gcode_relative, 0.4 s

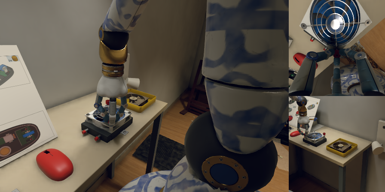R 333 -168 75, 0 0 -100, -100 -3 0, 14, tips 0 -15 146, 13 7 145, -13 7 146. Base. Camera 132 204 342, 25 -89 -38, -94 -31 11

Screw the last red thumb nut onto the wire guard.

G91 G1 X0.6 Y0.6 Z3.7 A0.2 B0.0 C-14.0 S16.4
M100 (thumb) 0.0 -9.8 4.1
M100 (index) 13.6 6.7 6.9
M100 (middle) -12.2 6.7 5.6
